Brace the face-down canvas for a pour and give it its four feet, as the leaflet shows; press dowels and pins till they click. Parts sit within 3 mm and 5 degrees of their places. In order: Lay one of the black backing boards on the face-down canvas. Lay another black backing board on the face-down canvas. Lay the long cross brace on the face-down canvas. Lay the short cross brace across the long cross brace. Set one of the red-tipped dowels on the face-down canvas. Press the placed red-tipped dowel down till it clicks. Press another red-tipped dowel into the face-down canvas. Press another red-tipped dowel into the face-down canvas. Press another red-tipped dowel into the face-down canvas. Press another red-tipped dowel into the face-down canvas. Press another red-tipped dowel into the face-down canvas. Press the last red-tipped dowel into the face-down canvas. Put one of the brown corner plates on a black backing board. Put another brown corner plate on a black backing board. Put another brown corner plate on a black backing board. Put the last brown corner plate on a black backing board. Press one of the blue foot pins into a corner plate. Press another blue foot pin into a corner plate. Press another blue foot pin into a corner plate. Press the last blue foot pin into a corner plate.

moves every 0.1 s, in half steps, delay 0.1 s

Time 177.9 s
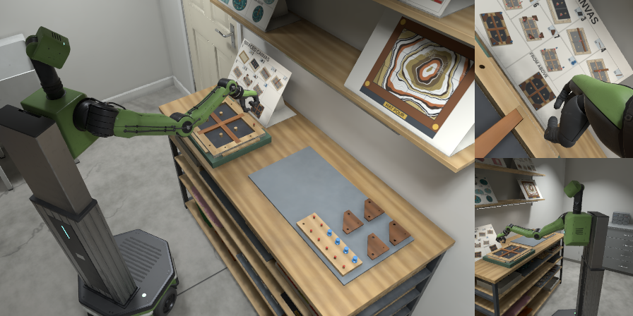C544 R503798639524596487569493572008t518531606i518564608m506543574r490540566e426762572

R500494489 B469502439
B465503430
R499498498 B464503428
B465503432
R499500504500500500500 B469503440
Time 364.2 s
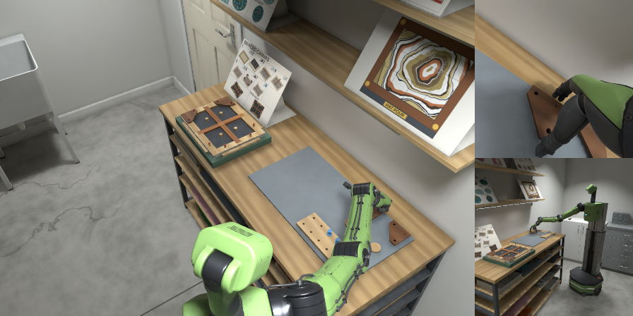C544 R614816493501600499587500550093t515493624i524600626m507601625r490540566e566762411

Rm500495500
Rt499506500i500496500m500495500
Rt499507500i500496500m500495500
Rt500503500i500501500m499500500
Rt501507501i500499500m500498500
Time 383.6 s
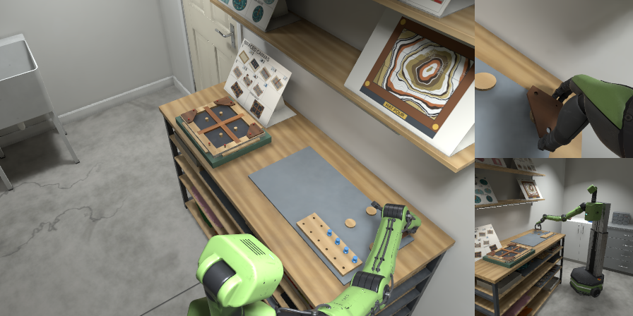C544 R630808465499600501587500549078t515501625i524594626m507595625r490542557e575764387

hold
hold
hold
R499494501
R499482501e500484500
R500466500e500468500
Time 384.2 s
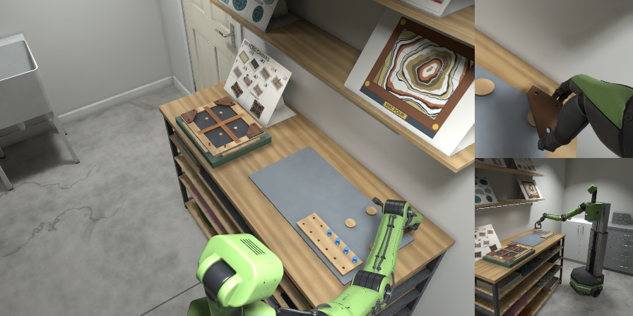C544 R630806465499600500588501548078t515501625i524594626m507595625r490542556e575763387

R500454500e501460499
R499452499e501460499
R499456499e501460499
R500458500e500460500
R500462500e500462500
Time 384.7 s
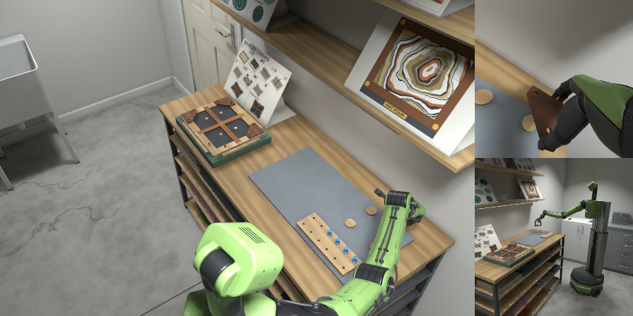C544 R630793465499600500588500548078t515501625i524594626m507595625r490542556e575751387

R500464500e500462500
R499470499e499464499
R499484499e499474499
hold
hold
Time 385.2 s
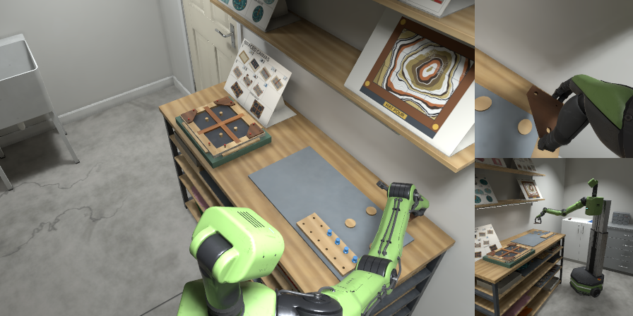C544 R630786465499600500588501548078t515501625i524594626m507595625r490542556e575743387

hold
hold
hold
B501500503
B502500508
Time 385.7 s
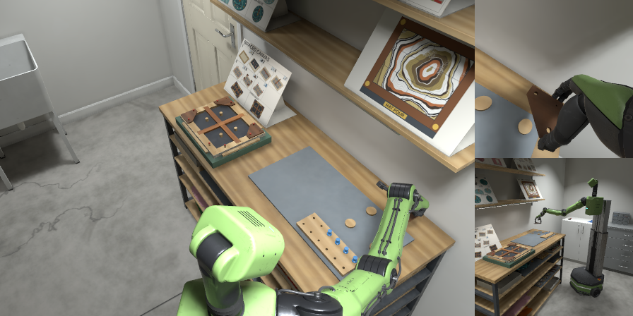C544 R630786465499600500588501548078t515501625i524594626m507595625r490542556e575743387

B504500513
B507500519
B510500524
R499500504 B512500528
R497500503 B513500533
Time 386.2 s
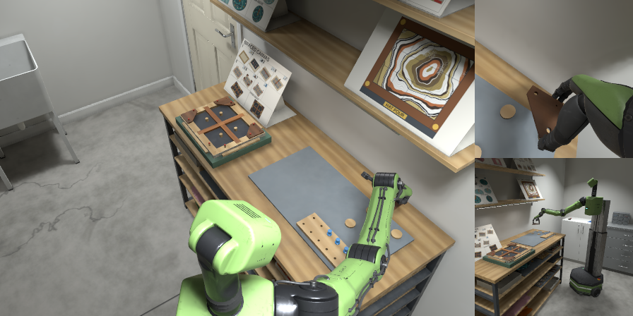C544 R619786481499600500584501555078t515501625i524594626m507595625r490542556e571743397

B515500539
B517501545
B519501550
R498500504 B521501553
B522501557
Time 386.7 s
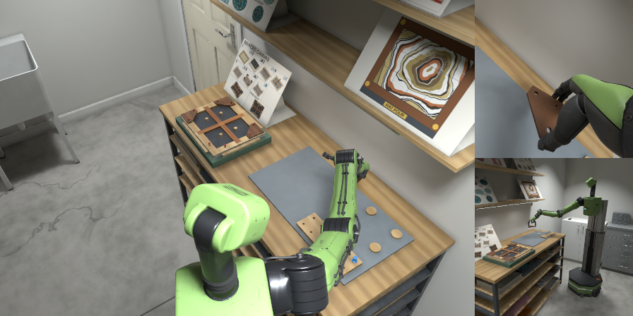C544 R588786513499600500572501569078t515501625i524594626m507595625r490542556e557743420

B523501560
R497498499 B525501565
B526501568
B527501571
B528502574
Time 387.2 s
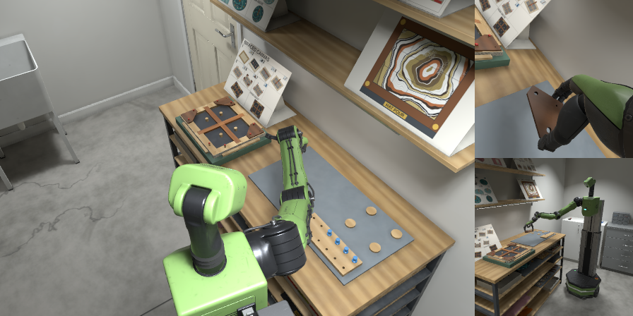C544 R529786552499600500549501587078t515501625i524594626m507595625r490542556e523743456

B529502578
B529502579
B529502579
R498498498 B530502581
B530502581
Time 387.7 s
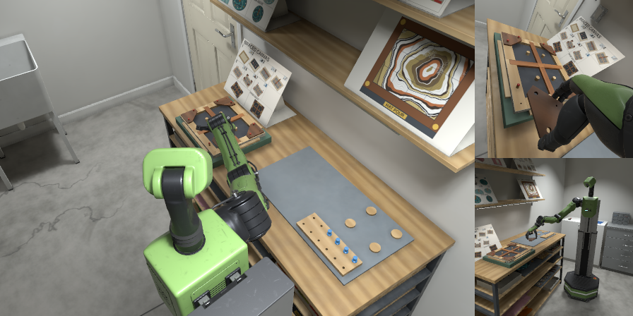C544 R456786572499600499519501598078t515501625i524594626m507595625r490542556e480743480

B530502582
R498500498502500500500 B530502582
B529502580
B529502579
B528502578
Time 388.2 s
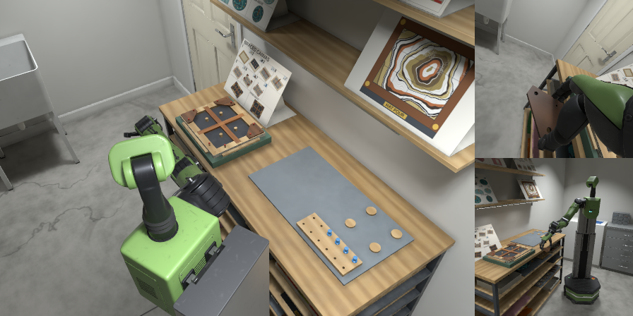C544 R379786569499600500488500599078t515501625i524594626m507595625r490542556e432744489

B527502575
B526502572
B525502569
B524502565
R500498500 B522502560
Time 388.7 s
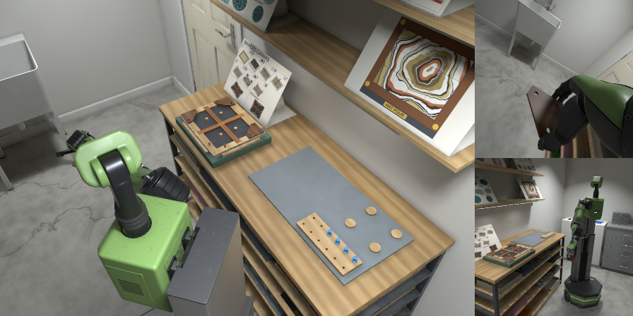C544 R316786547499600499461500592078t515501625i524594626m507595625r490542556e389744484

B520502556
B519501552
B517501547
R501498499 B515501542
R503498500 B513501538
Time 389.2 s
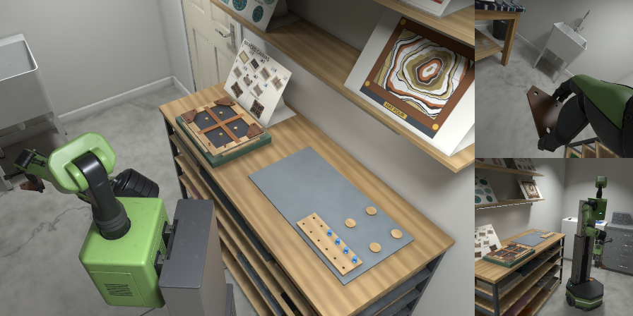C544 R277786521499600499444500583078t515501625i524594626m507595625r490542556e360744474

B512501532
B509501526
R500500500 B507501520
B505501515
R501498502 B502501509
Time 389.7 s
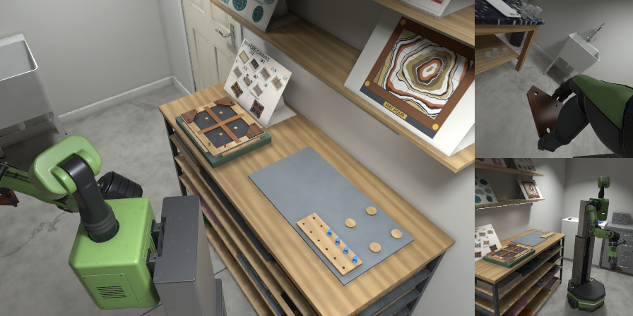C544 R261786508499600499437500578078t515501625i524594626m507595625r490542556e349744468

B501501503
B504501497
B508501488
Rt501512500m499493500r499501499 B513501478
R498502501 B518500468
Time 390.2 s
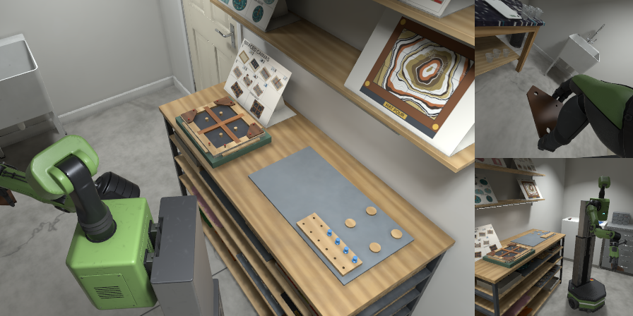C544 R260786510499600499438500578078t515501625i524594626m506595625r490542556e346744468

R500502503 B523500458
B527499450
R500500500499500499500 B531499442
R501500501 B535498435
B538497429
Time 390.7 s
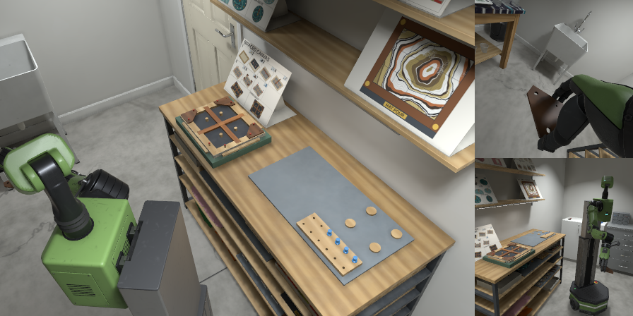C544 R267786536500600499452501588078t516501624i523594626m506594625r489543555e345743481

B542496425
B545496423
B547495420
R499500502t499513500i500494500m500494500 B549495417
B551495416
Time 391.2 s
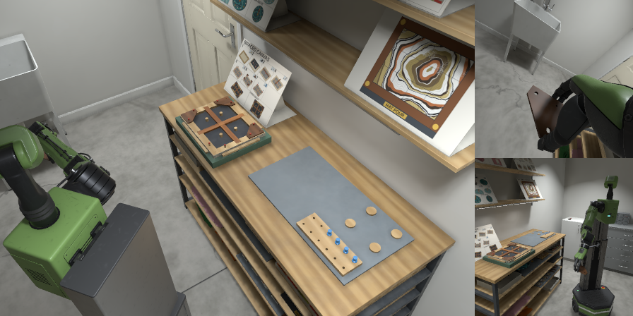C544 R288786573500600499476501597078t516501624i523594626m506594625r489543555e349743497

R502500501 B552494416
B553494415
B554494417
B553494419
B552494420
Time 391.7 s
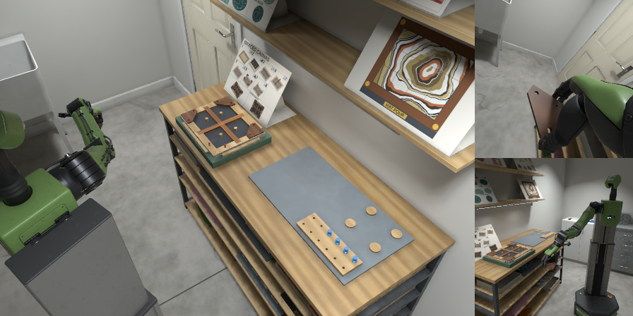C544 R331786613500600499511501599078t515501624i524594625m506594625r489543555e363743523

B552495423
B551495426
B548495427
B546495430
R502498498 B543496436
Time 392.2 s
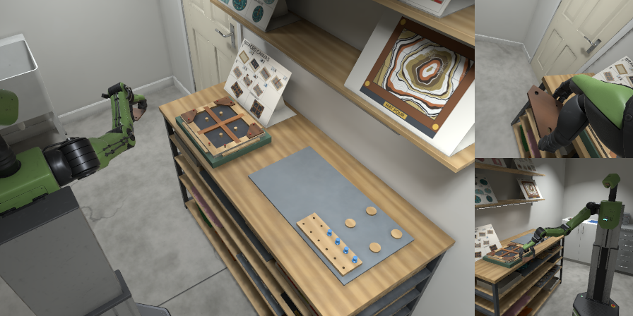C544 R376786634499600499540501592078t514501624i524594625m506594625r489543555e380743538

B540496441
B537497445
B534497452
R497500499 B530497458
B525498465
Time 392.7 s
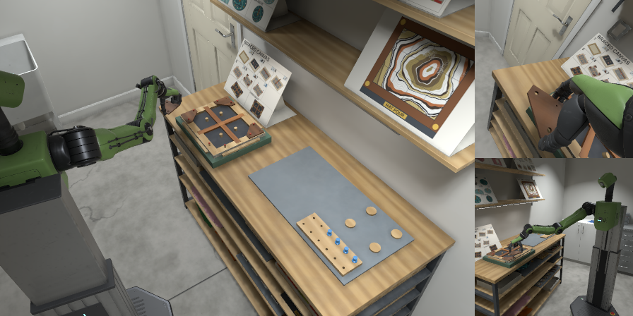C544 R409786640499600500558501582078t514501624i524594625m506594625r489543555e392743545

B521498474
B516498480
R499496498t501513501 B512499486
R497498499 B507499492
hold
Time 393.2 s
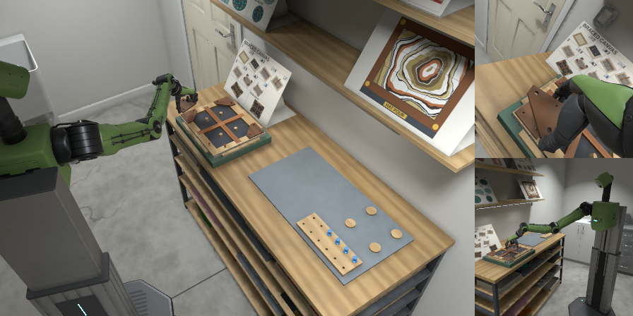C544 R424786641499600500565501576078t515501624i524594625m506594625r489543555e399743549

hold
hold
hold
hold
hold
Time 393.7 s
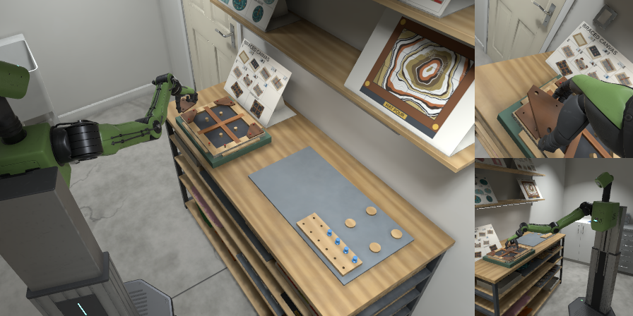C544 R424786641499600500565501576078t515501624i524594625m506594625r489543555e399743549

hold
hold
hold
hold
R520504483499514503500 B500500500
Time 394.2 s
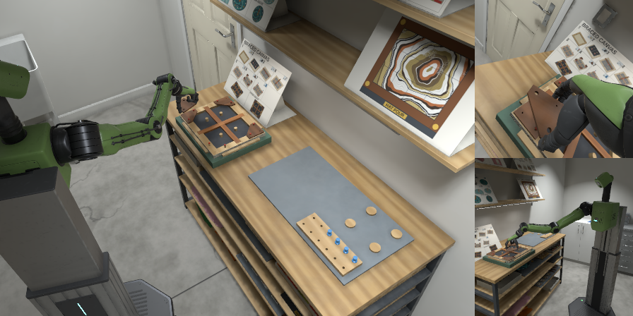C544 R424786641499600500565501576078t515501624i524594625m506594625r489543555e400743549

R541508465498530505500
R548508457497536506500
R546508458497534506500
R541508458498534505500
R539508457497536504500
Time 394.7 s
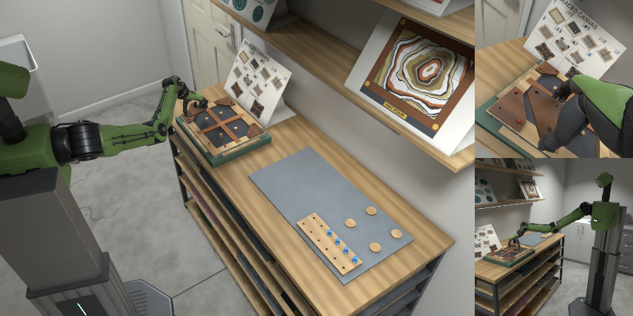C544 R436788630493600499585506552078t515501624i524594625m506594625r489543555e406745544

R539506457497536504500
R537506458497534504500
R533506460497534504500
R529508460497534504500
R526508459496536502500
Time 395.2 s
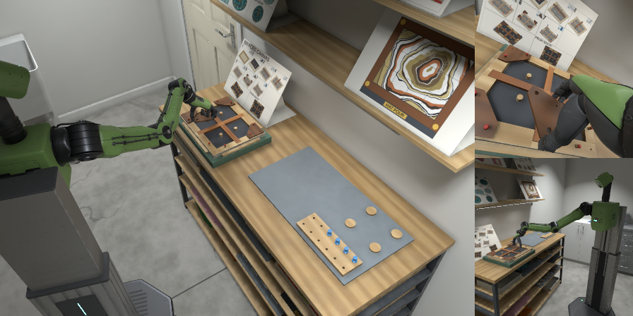C544 R444790621490600500597510524078t515501624i524594625m506594625r489543555e410745541

R524506460496536502500
R523504463496534502500
R522506464496534502500
R517506464498534501500
R515504465497534499500
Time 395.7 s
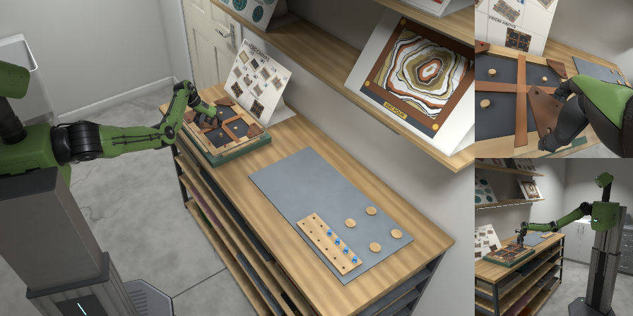C544 R451792610488599501598512487078t515501624i524594625m506594625r489543555e414745539

R514504466497536499500
R512504467496536500500
R508504469496534500500
R508502471497534499500
R506502472497536499500
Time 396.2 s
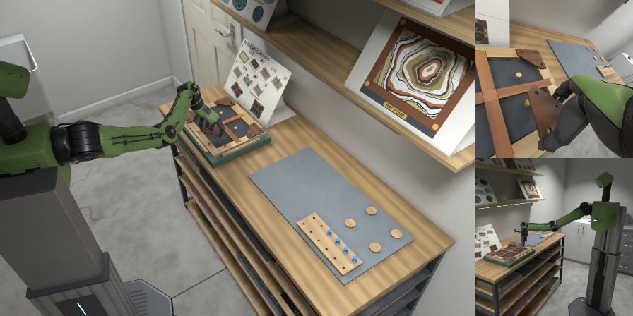C544 R454793602489599502590511458078t515501624i524594625m506594625r489543555e415744540

R506500472496536500500
R504500473495534498500
R500500475496534497500
R499500476496534497500
R498500474494534497500
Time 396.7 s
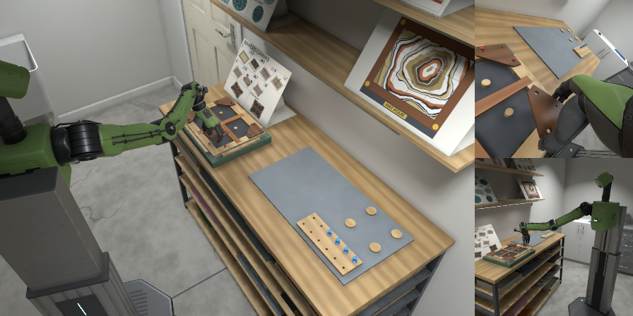C544 R455794595491600503571508430078t515501624i524594625m506594625r489543555e414741542

R498500474494534497500
R497504477495534494500
R494520485501524488500
R494534489503512485500
R496526493503504489500
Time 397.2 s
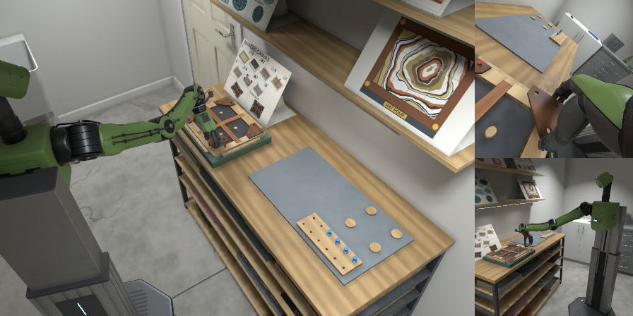C544 R454797589499600502550502413078t515501624i524594625m506594625r489543555e413739544

R497510499
hold
R500500500
hold
R502504499498498501500
R502508499499496503500
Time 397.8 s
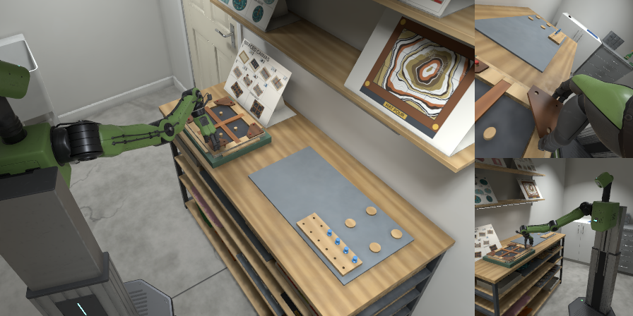C544 R454799589502600503549502413078t515501624i524594625m506594625r489543555e413742542

R500508500
R499508498
R499506498
R500506500
R500506500
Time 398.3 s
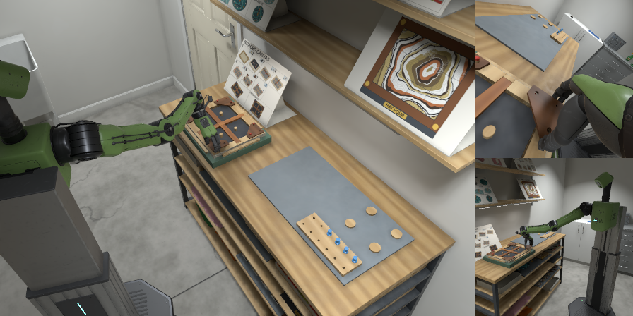C544 R454801589501600503550502414078t515501624i524594625m506594625r489543555e413742542

R498506501
R500504500500500500500
R500502500
hold
hold
R500504500
